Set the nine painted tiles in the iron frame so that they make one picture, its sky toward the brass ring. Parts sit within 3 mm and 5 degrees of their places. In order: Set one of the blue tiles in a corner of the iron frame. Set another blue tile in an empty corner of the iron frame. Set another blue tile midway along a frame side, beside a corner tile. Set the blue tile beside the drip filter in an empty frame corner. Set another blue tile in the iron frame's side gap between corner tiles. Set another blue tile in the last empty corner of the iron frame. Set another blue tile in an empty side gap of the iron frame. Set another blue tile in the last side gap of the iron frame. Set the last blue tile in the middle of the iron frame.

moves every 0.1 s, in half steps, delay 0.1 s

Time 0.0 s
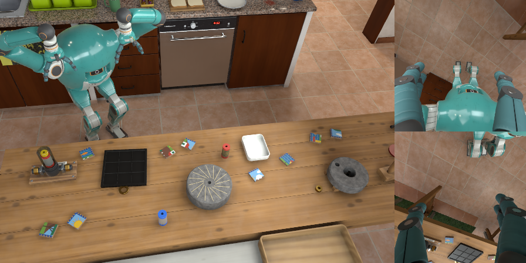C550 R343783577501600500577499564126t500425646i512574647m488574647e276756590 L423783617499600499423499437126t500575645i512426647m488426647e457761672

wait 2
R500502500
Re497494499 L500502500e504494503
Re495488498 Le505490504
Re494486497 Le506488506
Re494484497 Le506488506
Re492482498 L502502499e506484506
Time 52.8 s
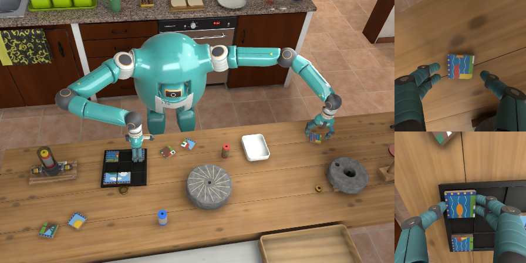C550 R446827489500600500509500400052t500466646i512535647m488535647e374762508 L667825525500600500597500475074t500546645i512455647m488455647e618749578

R500500500t500497500i500503500m500503500 L500522500t500495500i500505500m500505500
R500484500t500496500i500504500m500504500 L499516498t500495500i500505500m500505500
R500464496498502501500t500492500i500507500m500508500 L500508500t500495500i500505500m500505500
R496448472498512501500t500490500i500508500m500508500e504470500 Lt500495500i500505500m500505500
R494440448500524500500 L500502500t500495500i500505500m500505500
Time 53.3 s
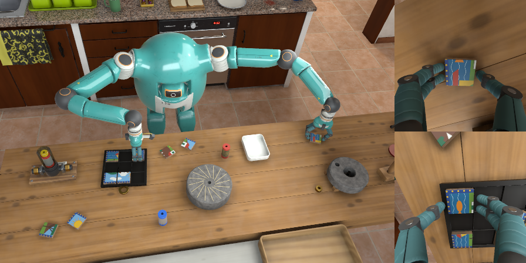C550 R446822488500600500507500400065t500459646i512541647m488541647e374758508 L667830526500600500597500475057t500537645i512464647m488463647e618750577

R492450431500532500500 Lt500495500i500505500m500505500
R492466424500536500500 Lt500499500i500501500m500501500
R494476423500536500500 Lt500495499i500503499m500503499
R493480426500536500500 L502498499t500492498i500506499m500506499
R492484429498536501500 L500482500t500491498i500507499m500507499
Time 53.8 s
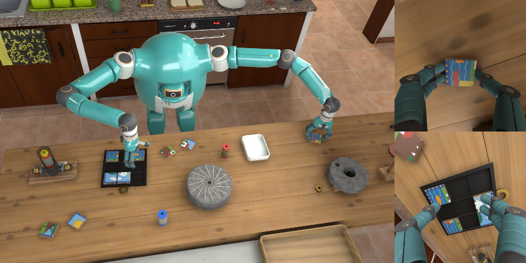C550 R444811469500600500477500403075t500453646i512546647m488545647e379756505 L667830526500600500597500475053t500535645i512465646m488465646e618750577

R491486427498538501500 L497458499t500491498i500508499m500508499
R492486424498536501500 L480434497498506501500
R491484422498534501500 L459420496499512503500
R491486427498530501500 L433426494500516500500
R493488433498526501500 L411442492500520500500
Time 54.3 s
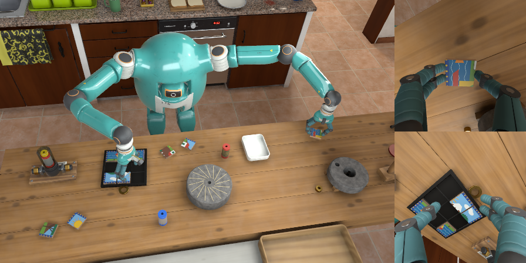C550 R441807449500600500446500416075t500453646i512546647m488545647e389756499 L661815525500600499595500469052t500535645i512466646m488466646e618744586

R493490447498518501500 L398458490501522502500
R495492462498510501500 L396468489501522502500
R498496480 L393476488501524502500
L391482489501526502500
L389488489501528502500
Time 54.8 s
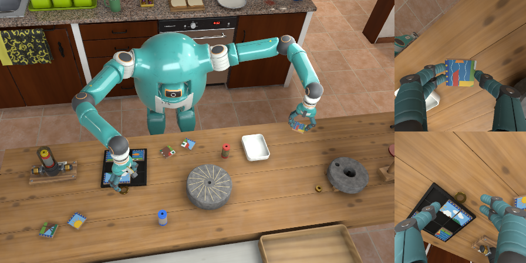C550 R440805438499600500436500423075t500453646i512546647m488545647e395755497 L633805522500600500586500450052t500535645i512466646m488466646e617742595

L389490490499530503500
L391492489499530503500
L390494488501530502500
L389498489501532502500
L389498489501532502500
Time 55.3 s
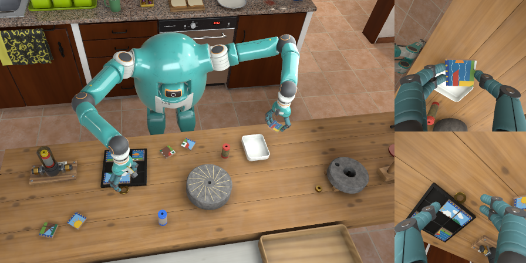C550 R440805438499600500436499423075t500453646i512546647m488545647e395755497 L603803520500600500569500428052t500535645i512466646m488466646e617741591

L391498489499532503500e493486458
Re500492500 L391500489498532501500
L387498490500532500500
L389500490501532502500
L390500488501532502500
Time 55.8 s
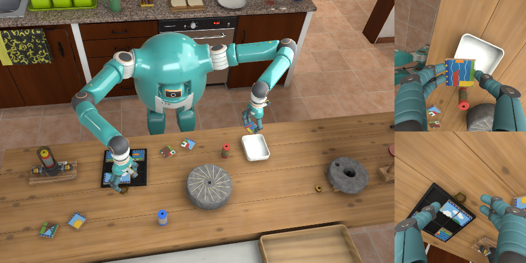C550 R440805438499600500436499423075t500453646i512546647m488545647e395754497 L573803517500600500544500410052t500535645i512466646m488466646e614737575

L389500489501532502500
L389498489498530501500e459480413
L391498489498528501500e451476415
L389500490501528502500
L389502490501528502500
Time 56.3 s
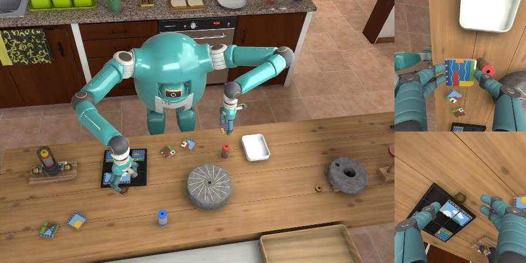C550 R440805438499600500436499423075t500453646i512546647m488545647e395754497 L543803514500600500517500401052t500535645i512466646m488466646e602733551

L389500490500526500500
L391498489500524500500
L391498489499522503500e416490430
L393500488499520503500e411488439
L403500490498516501500
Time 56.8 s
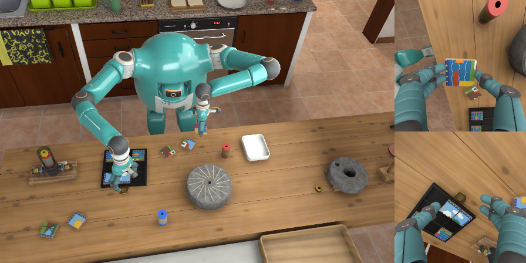C550 R440805438499600500436499423075t500453646i512546647m488545647e395754497 L513803511500600500494500400052t500535645i512466646m488466646e580730530

L418502493500512500500
L440500495498508501500
L462506498
L483504498501502502500
L495502498501502502500
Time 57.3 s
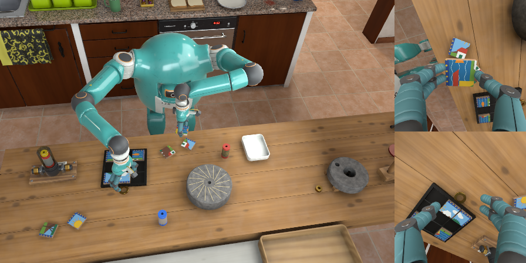C550 R440805438499600500436499423075t500453646i512546647m488545647e395754497 L495804510500600500485500401052t500535645i512466646m488466646e567731523

hold
hold
hold
B500498501
B500495502
B500491503
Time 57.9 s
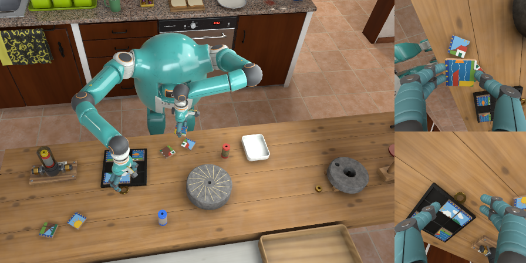C550 R440805438499600500436499423075t500453646i512546647m488545647e395754497 L495804509499600500485500401052t500535645i512466646m488466646e567731523

B500487504
B500484506
B501481507
B501478508
B501475509
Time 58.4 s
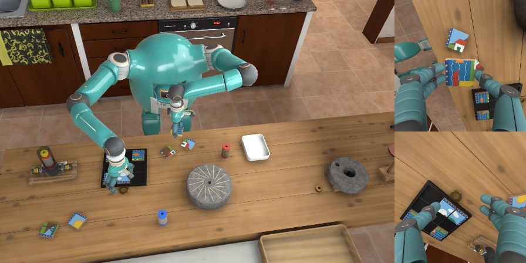C550 R435805436499600500438499422075t500453646i512546647m488545647e387754493 L489804508499600500487500401052t500535645i512466646m488466646e559731523

B500473511
B500470512
B501468512
B501466512
B501464513
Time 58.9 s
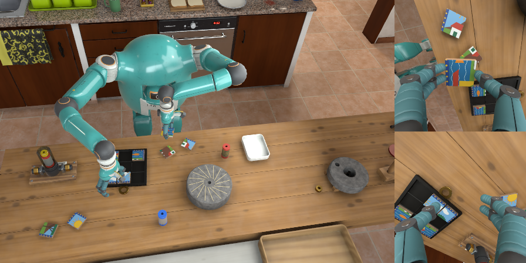C550 R428805431499600500441499419075t500453646i512546647m488545647e379754487 L478804506499600500491500400052t500535645i512466646m488466646e549731524

B501463514
B501462515
B501462515
B501461514
B501461514
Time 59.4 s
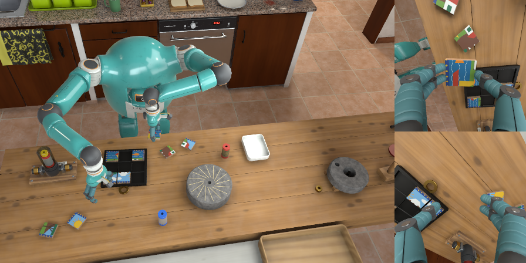C550 R417805425499600500445499416075t500453646i512546647m488545647e365754478 L463804502499600500496500400052t500535645i512466646m488466646e533731523

B501462514
B501463515
B501464514
B501465513
B501466512
